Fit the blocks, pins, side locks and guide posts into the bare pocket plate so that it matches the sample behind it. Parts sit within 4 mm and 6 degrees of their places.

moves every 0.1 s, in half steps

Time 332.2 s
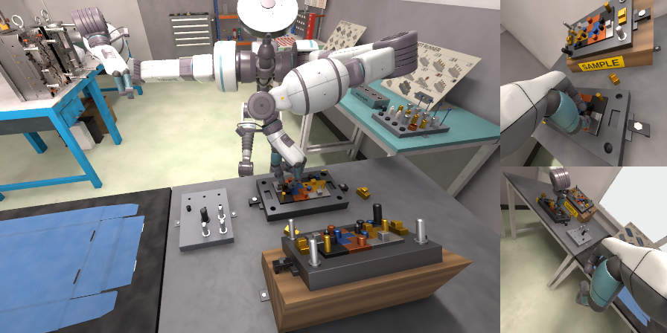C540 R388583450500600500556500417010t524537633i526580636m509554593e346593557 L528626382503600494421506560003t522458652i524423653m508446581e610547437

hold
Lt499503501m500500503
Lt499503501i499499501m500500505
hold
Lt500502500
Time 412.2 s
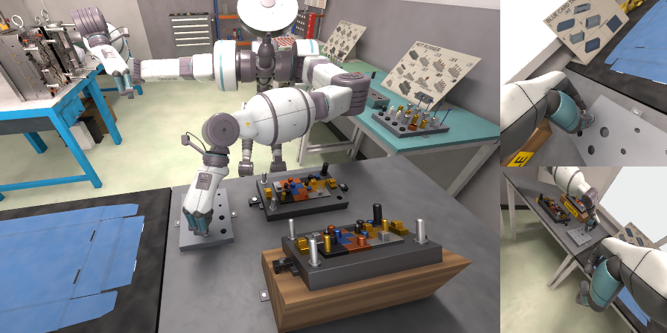C540 R388583450500600500556500417010t524537633i526580636m509554593e346592558 L468625341499600496523505597005t522459654i523422655m509445593e577572424

Lt500494500i501505500
Lt500495500i501507500
Lt500499500i501507500
L500502500t500496498i501505498m500500499
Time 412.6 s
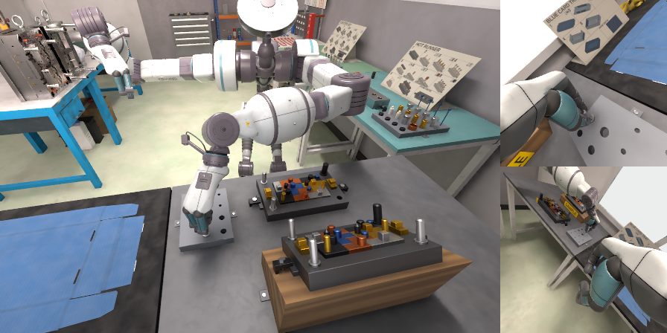C540 R388582450500600500556500417010t524537633i526580636m509554593e346592558 L468625341499600495523505597001t521458654i524427656m509445593e577571424

Lt501490496i502509496m500500496
L500502500t501484495i502513495
Lm500500496
Lm500500496
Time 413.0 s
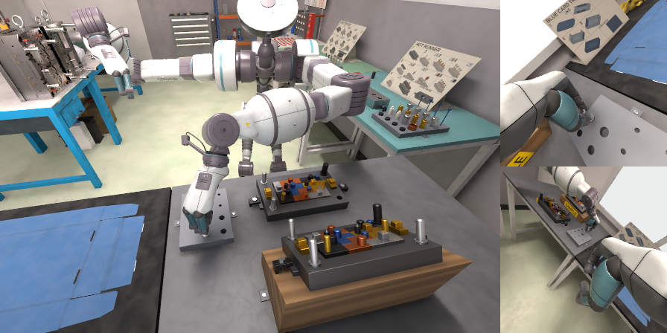C540 R388583450500600500556500417010t524537633i526580636m509554593e346592558 L468626341499600496523505597000t521455653i524427655m509445589e577572424

Lt502486496i502514495m500500496
Lm500500496
L500496500m500500496e500492500
L500490500e498486501
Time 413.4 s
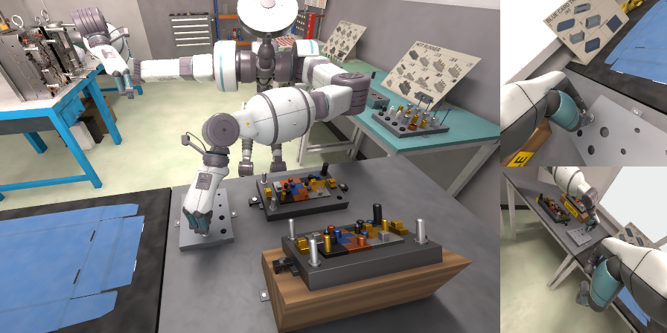C540 R388583450500600500556500417010t524537633i526580636m509554593e346593557 L468625341499600495523505597000t521455653i524427655m509445583e577571424

L500482500m500500496
L500472500
L501472502
L500472500m500499498
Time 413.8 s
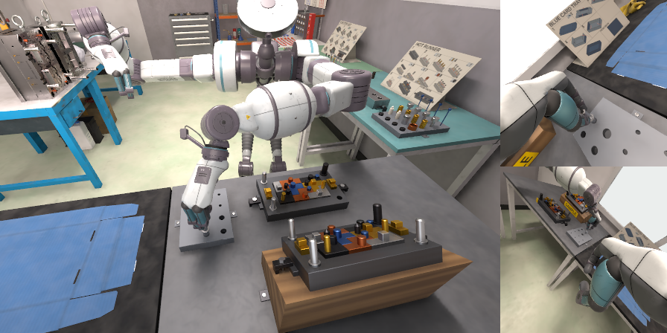C540 R388582450500600500556500417010t524537633i526580636m509554593e346593557 L468620341499600496523505597000t521455653i524427655m509445580e577568425

L500478500
L500486500
L500492500
hold
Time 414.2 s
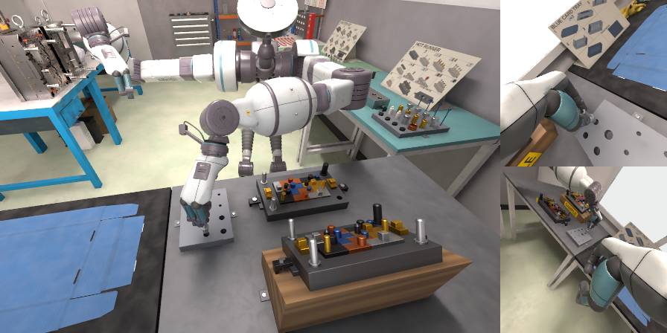C540 R388583450500600500556500417010t524537633i526580636m509554593e346593557 L468618341499600496523505597000t521455653i524427655m509444579e577567425

hold
hold
Lm499502501
hold
Lm499502502
hold
Lm500502502
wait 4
L516482505
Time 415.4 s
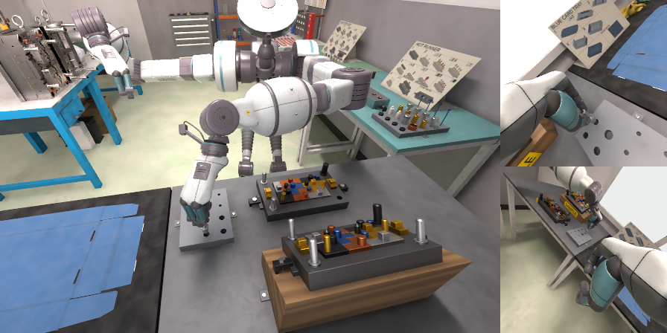C540 R388583450500600500556500417010t524537633i526580636m509554593e346593557 L468617341499600496523505597000t521455653i524427655m508448582e577567425

L537464511
L559450518e558468510
L571450523e573466516
L585452526e586474518
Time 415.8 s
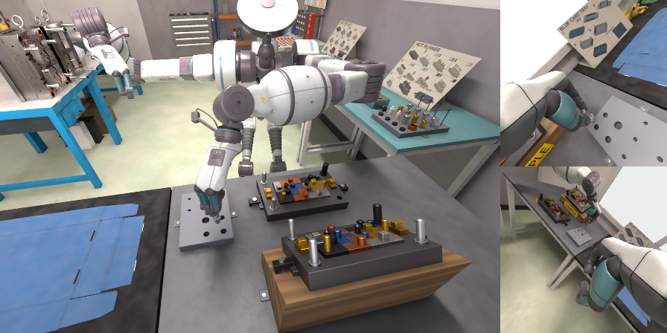C540 R388582450500600500556500417010t524537633i526580636m509554593e346592558 L478609344499600495523505597000t521455653i524427655m508448582e588562427

L596460529e594480523
L603474531e600488528
L608484532500500500500e604494533
L608496533e603500537
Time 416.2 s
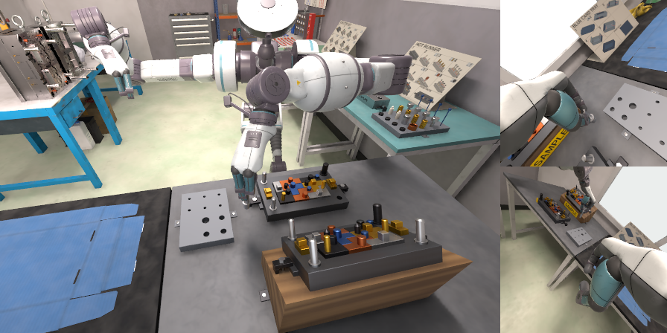C540 R388583450500600500556500417010t524537633i526580636m509554593e346593557 L499603351499600494523506597000t521455653i524427655m508448582e609559433

L610496533
L608500533
L610498533e592508547
L610500533e589506552
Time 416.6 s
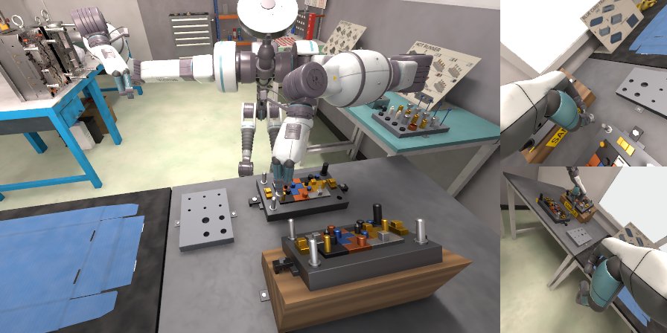C540 R388582450500600500556500417010t524537633i526580636m509554593e346593557 L522603358499600494523506597000t521455653i524427655m508448582e631561442

L610500533e589506559
L608506533e585516560
L606514532e582518563
L603526531e579522566
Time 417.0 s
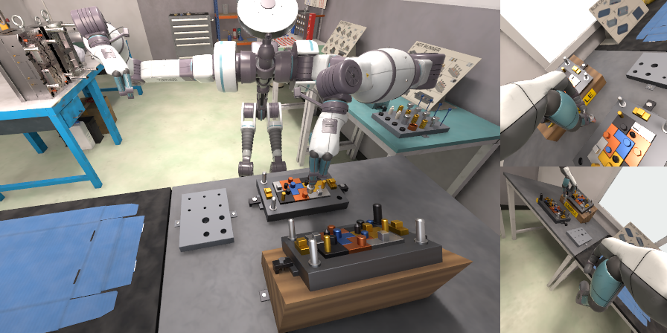C540 R388583450500600500556500417010t524537633i526580636m509554593e346593557 L542603364499600494523506597000t521455653i524427655m508448582e650564455

L599536530e570526563
L587548528e562532559
L575546523e552530554
L559542518e541522545
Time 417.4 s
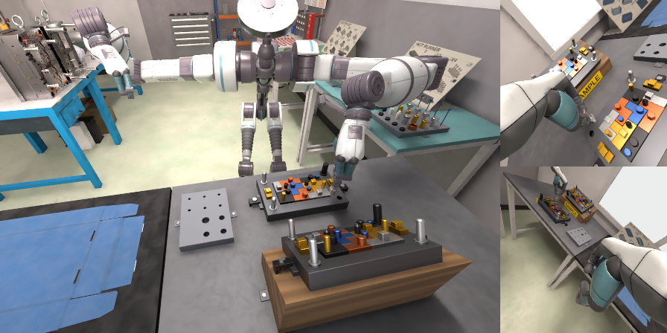C540 R388583450500600500556500417010t524537633i526580636m509554593e346593557 L564613370499600495523506597000t521455653i524427655m508448582e663570468

L542532513
L523520507
L512514504
hold
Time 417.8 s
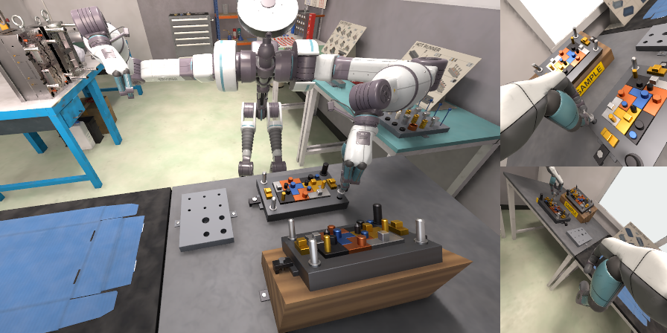C540 R388583450500600500556500417010t524537633i526580636m509554593e346592558 L570618372499600495523505597000t521455653i524427655m508448582e667573473

hold
hold
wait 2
L500502500
L501504497502498499500
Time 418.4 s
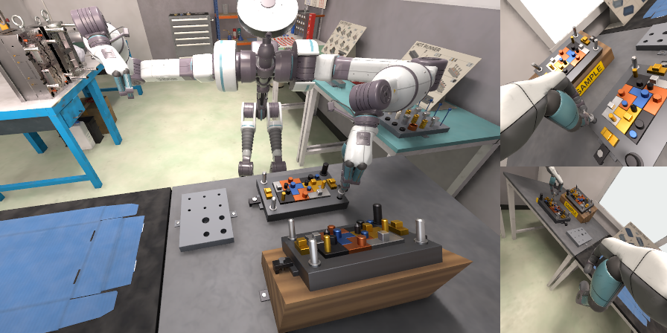C540 R388583450500600500556500417010t524537633i526580636m509554593e346592558 L570618372499600495523505597000t521455653i524427655m508448582e667573473

L501504497
L500504500
L498508501
L500510500
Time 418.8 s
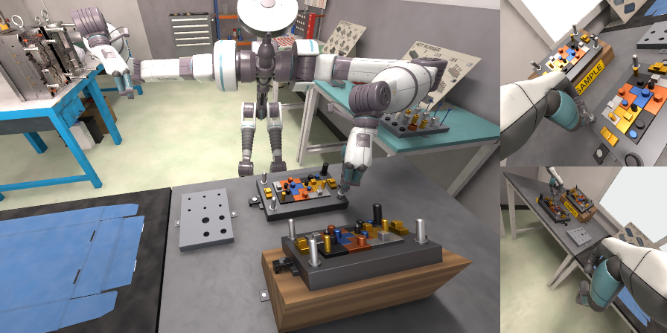C540 R388583450500600500556500417010t524537633i526580636m509554593e346592558 L570619372499600496522504597000t521455653i524427655m508448582e667573473

L500510500
L500510500
L500510500
L501508502
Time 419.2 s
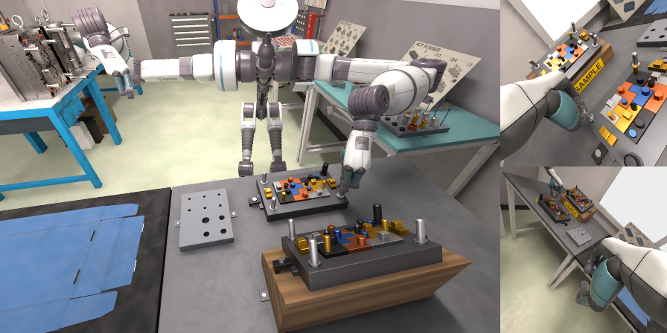C540 R388583450500600500556500417010t524537633i526580636m509554593e346592558 L570622372499600496522504597000t521455653i524427655m508448582e667574473

L501508502
L500508500
L500506500
hold
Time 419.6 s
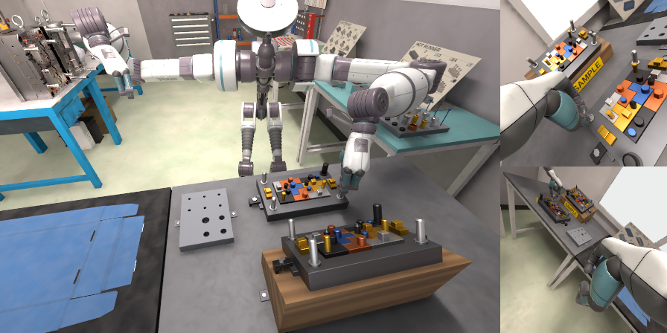C540 R388583450500600500556500417010t524537633i526580636m509554593e346592558 L570623372499600496522504597000t521455653i524427655m508448582e667575473

hold
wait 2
Lt501493498i501507498m500501501
Lt500499500i500501500m500500501
Lt500501500i500499500m500499500
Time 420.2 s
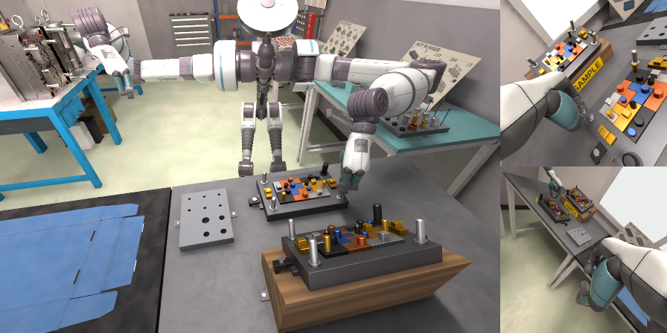C540 R388583450500600500556500417010t524537633i526580636m509554593e346592558 L570623372499600496522504597000t521456653i524426655m508448583e667575473

Lm500499499
Lt500501500i500500499
Li500499500
Lt500505500i499495500m500500501
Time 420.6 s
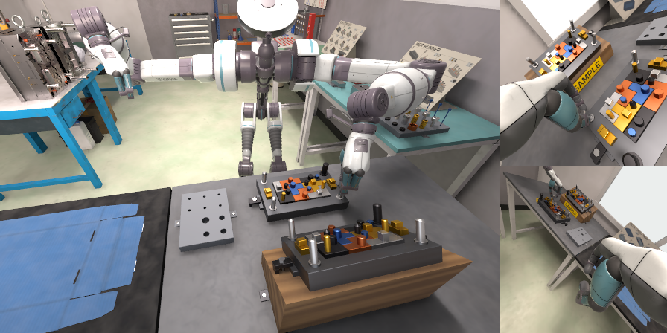C540 R388583450500600500556500417010t524537633i526580636m509554593e346592558 L570623372499600496522504597002t521458654i524424655m508447582e667575473

Lt500507500i499494500m500500503
Lt500505500i499496500m500498506
Li500499500m500498506
Li500501500m500499505
